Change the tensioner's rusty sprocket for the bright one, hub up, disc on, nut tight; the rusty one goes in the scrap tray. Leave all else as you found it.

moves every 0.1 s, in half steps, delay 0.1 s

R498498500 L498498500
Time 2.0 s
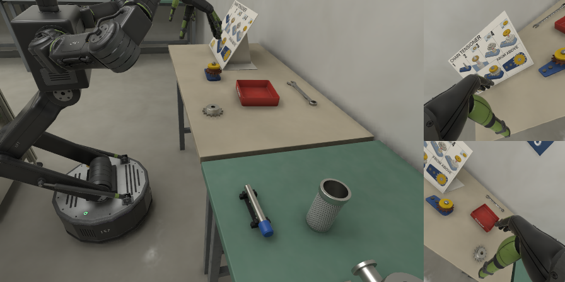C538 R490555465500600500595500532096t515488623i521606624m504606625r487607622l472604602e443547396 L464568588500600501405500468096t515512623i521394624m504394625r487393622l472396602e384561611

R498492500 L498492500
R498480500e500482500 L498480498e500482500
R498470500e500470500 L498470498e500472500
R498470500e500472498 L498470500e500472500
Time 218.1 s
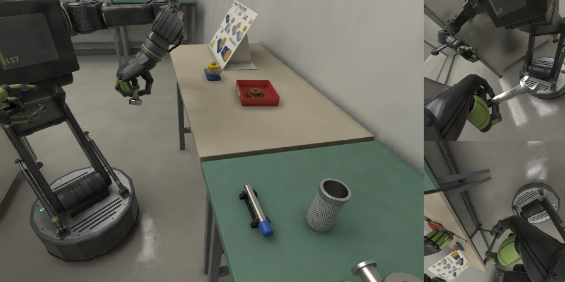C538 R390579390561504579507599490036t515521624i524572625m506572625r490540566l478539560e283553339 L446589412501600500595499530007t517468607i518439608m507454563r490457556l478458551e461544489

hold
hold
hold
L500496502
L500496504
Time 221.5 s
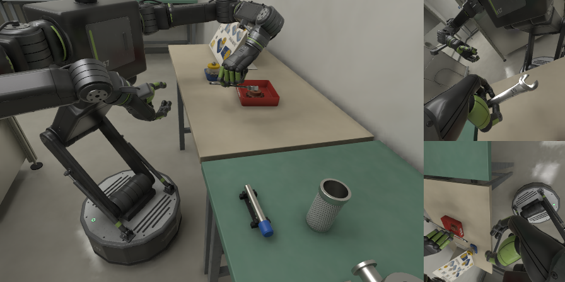C538 R469579401541504591509599492036t515521624i524572625m506572625r490540566l478539560e378553327 L519589436501600501586499551007t518468607i518439608m507454563r490457556l478458551e515544514

L506562502508502506500
L504558502508504506500
L504560504508504504500e504520476
L504558504508502504500
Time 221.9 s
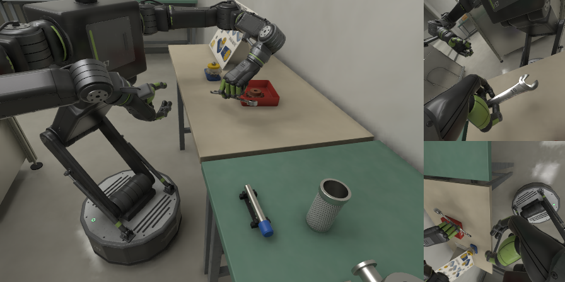C538 R469579401540504591509599492036t515521624i524572625m506572625r490540566l478539560e378553327 L520603437497600508587499549007t518468607i518439608m507454563r490457556l478458551e516550509

L504550502508502504500
L502546502506502502500
L502536502t500496497
L500524502
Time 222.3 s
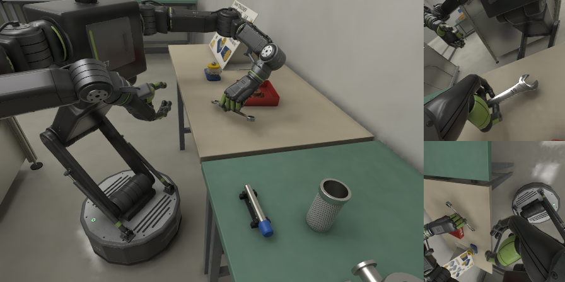C538 R469579401541504591509599492036t515521624i524572625m506572625r490540566l478539560e378553327 L521614437494599513588499548007t518468607i518439608m507454563r490457556l478458551e517555506

L500518502500500500500
L498518502
L498520500
L498518500
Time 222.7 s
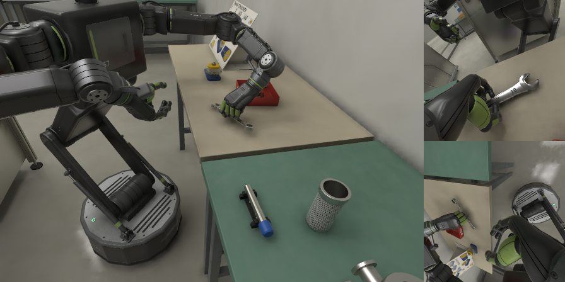C538 R469579401540504591509599492036t515521624i524572625m506572625r490540566l478539560e377553327 L521619437494599513588499548007t518468607i518439608m507454563r490457556l478458551e517558505

L498510502
hold
hold
Lt500498499i501505498
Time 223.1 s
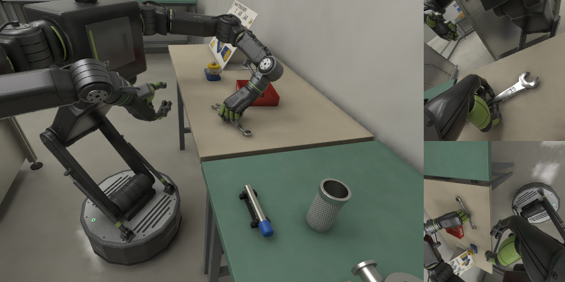C538 R469579401540504591509599492036t515521624i524572625m506572625r490540566l478539560e377553327 L521621437494599513588499548007t518468606i518438609m507454563r490457556l478458551e516558505

Lt500499499i500502499
Lt500501500i500499500
Lt500504501i500497500
Lt500506501i500495500
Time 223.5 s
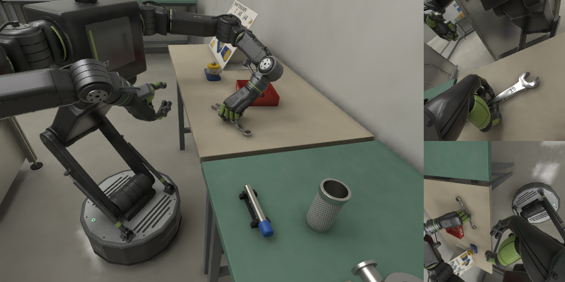C538 R469579401540504591509599492036t515521624i524572625m506572625r490540566l478539560e378553327 L521621437494599513588499548008t518468606i518437609m507454563r490457556l478458551e516558505

Lt499507500i499492499m500501505r500502503l501502503
Lt499504500i499495499m500502507l501503504
Lm500502507r500502507l500501504
L500496502m500500506r500500504l501502503
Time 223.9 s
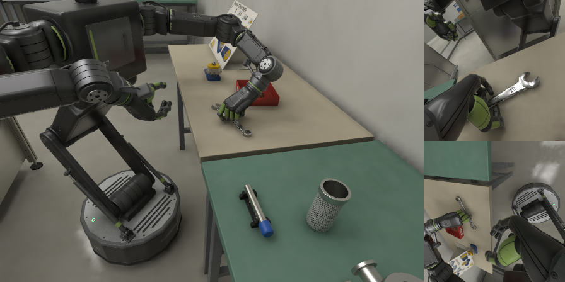C538 R469579401540504591509599492036t515521624i524572625m506572625r490540566l478539560e378553327 L521621437494599513588499548017t517475606i517430608m507456569r490459559l478460554e516558505

L500480502m500500504r500500503l501502503
L498458502r500500502l501501503e502476500
L498440502492500496500m500500501r500500502e500464520
L498434504484500492500r500500502
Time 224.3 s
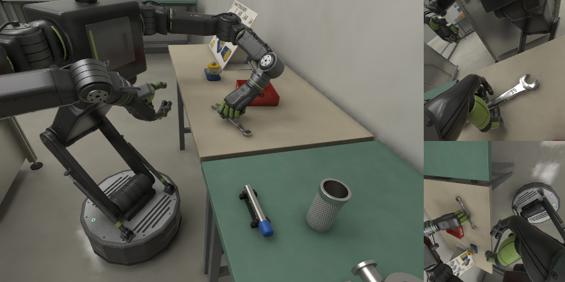C538 R469579401540504591509599492036t515521624i524572625m506572625r490540566l478539560e378553327 L521615437495599512588499548017t517476607i517430608m507456573r490459563l479462558e517554507

L496438506482500490500m500500501r500500502l500500501
L496448504486494492500t500499500i500501500r500501502l500500501
L498472502494458496500l500500501
L500492502500418500500e484486572
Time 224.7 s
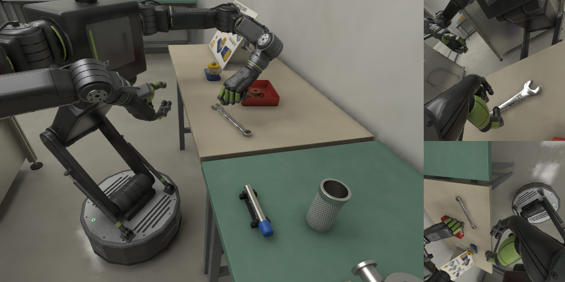C538 R469579401540504591509599492036t515521624i524572625m506572625r490540566l478539560e377553327 L521604437501600501585499553017t517475606i517430608m507456574r490460566l479461559e515550517

L500498504500398500500
L500498502500394500500
L498498502498406500500e476466556
L498498500498418500500
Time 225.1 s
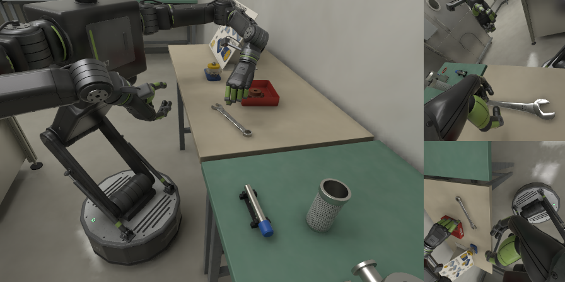C538 R469579401540504591509599492036t515521624i524572625m506572625r490540566l478539560e378553327 L522604438500600502528498596016t517475606i517431608m507456574r490460566l479461559e510545532

L498498500500428500500
L498498500500430502500
L498500500500430500500e496470498
L498500502500430500500
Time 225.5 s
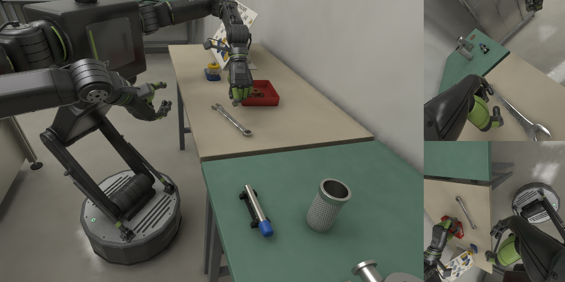C538 R469579401540504591509599492036t515521624i524572625m506572625r490540566l478539560e378553327 L522604438499600501475499597016t517475606i517431608m507456574r490460566l479461559e508538534

L498498500500426500500e506480478
L500498500500420500500
L500496500500414500500
L498498500502404500500e522488426
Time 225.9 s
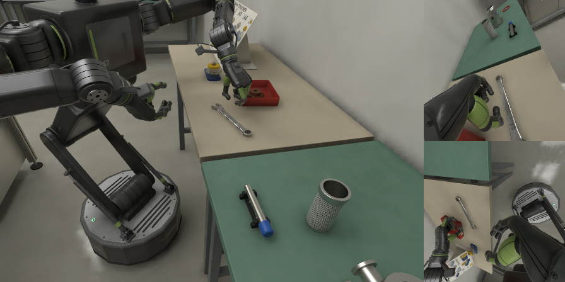C538 R469579401540504591509599492036t515521624i524572625m506572625r490540566l478539560e378553327 L521604438499600501427499569016t517475606i517431608m507456574r490460566l479461559e510536527

L498500500502396500500e521478402
L498500500502394500500
L498498502502394500500
L496498502502394502500e507502400
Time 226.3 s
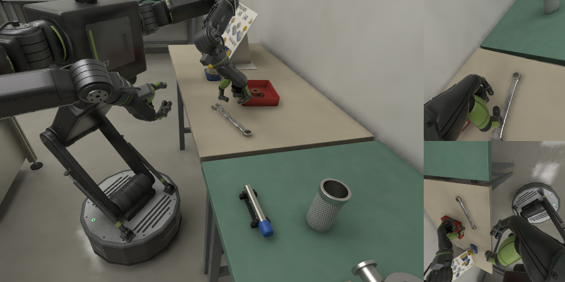C538 R469579401540504591509599492036t515521624i524572625m506572625r490540566l478539560e378553327 L522604437499600499400499500016t517475606i517431608m507456574r490460566l479461559e514533507

L496498502502412502500
L496500502502454500500
hold
hold
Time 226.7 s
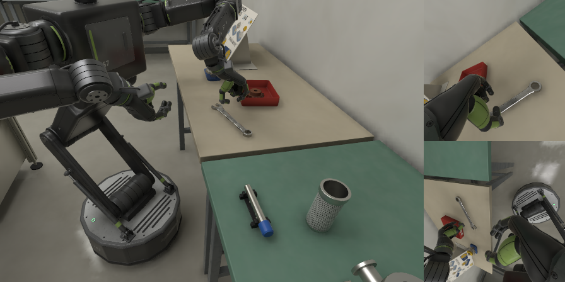C538 R469579401540504591509599492036t515521624i524572625m506572625r490540566l478539560e378553327 L521604437500600499412499453016t517475606i517431608m507456574r490460566l479461559e514534497

hold
hold
hold
L498524506
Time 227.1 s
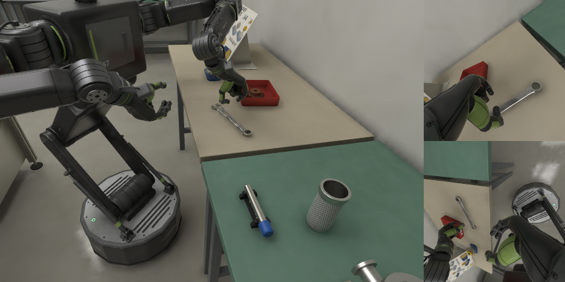C538 R469579401541504591509599492036t515521624i524572625m506572625r490540566l478539560e378553327 L521604437499600499412499453016t517475606i517431608m507456574r490460566l479461559e514534497

L498550512500498500500
L498560514
L498554512
L496544508e504520498
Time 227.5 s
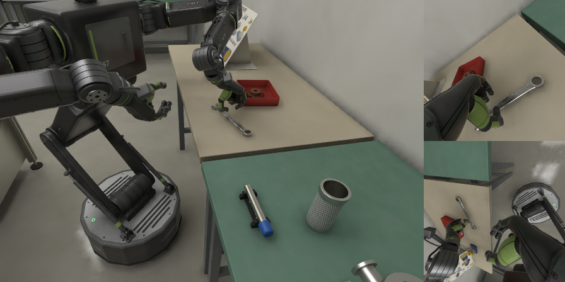C538 R469579401541504591509599492036t515521624i524572625m506572625r490540566l478539560e378553327 L521615439499600500412499452016t517475606i517431608m507456574r490460566l479461559e516540497

L498532504e502510496
L498526502
L498522502
L500512502
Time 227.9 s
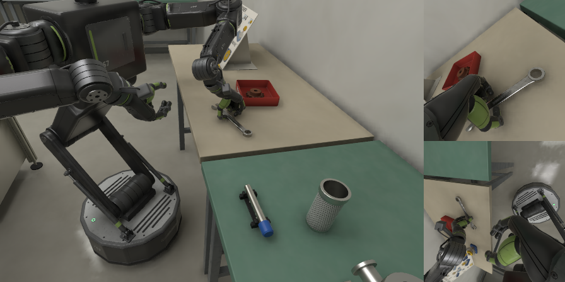C538 R469579401540504591509599492036t515521624i524572625m506572625r490540566l478539560e378553327 L521621440500600500412499452016t517475606i517431607m507456574r490460566l479461559e516543495

hold
L498504502i500500501
L498504502500500502500
hold
L498500502
L498496502t500495500i500504501
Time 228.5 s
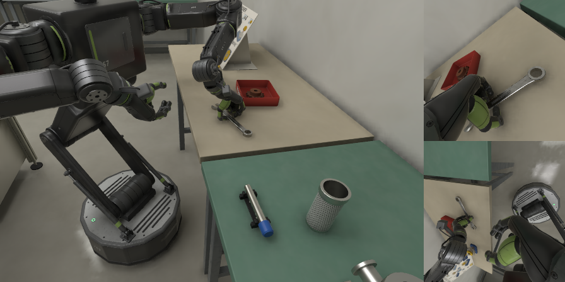C538 R469579401540504591509599492036t515521624i524572625m506572625r490540566l478539560e378553327 L521622440500600500412499452015t517475606i517432607m507456574r490460566l479461559e516543496

hold
Li500505501
Lt500503500i501505500
Li501505500
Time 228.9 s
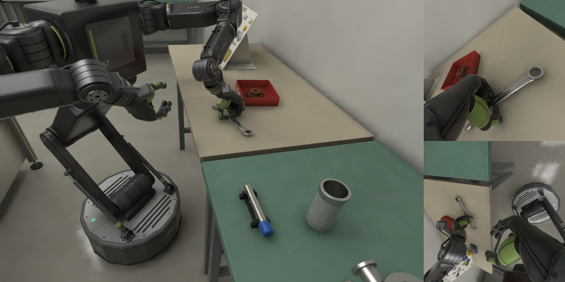C538 R469579401540504591509599492036t515521624i524572625m506572625r490540566l478539560e378553327 L521621440499600500412499452009t517471607i518437608m507456574r490460566l479461559e516543496

Lt500502500i500501500
Lt500498499i500501499m500500499r500500499
Lt500495498i500503498m500500497r500500497l501499498
Lt501494498i501504498
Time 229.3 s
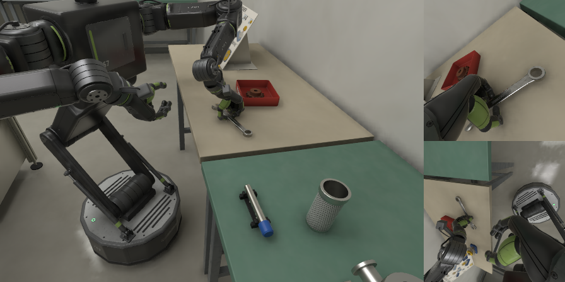C538 R469579401540504591509599492036t515521624i524572625m506572625r490540566l478539560e378553327 L521621440499600500412499452010t517472606i518439607m507456574r490460566l479461559e516543496

Lm500500497r500500497l501499497
Li501505498m500500497r500500497
Lt500497499m500500497r500500497l500500498
Lm500500497r500500497l500500498
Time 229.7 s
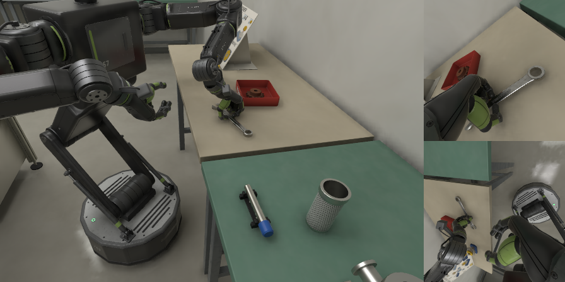C538 R469579401540504591509599492036t515521624i524572625m506572625r490540566l478539560e378553327 L521621440499600500412499452006t518469606i518439607m507456570r490460562l479460556e516543496

Lm500500497r500500497l500500498
hold
L500498502m500500497r500499497l500499498
L500492502
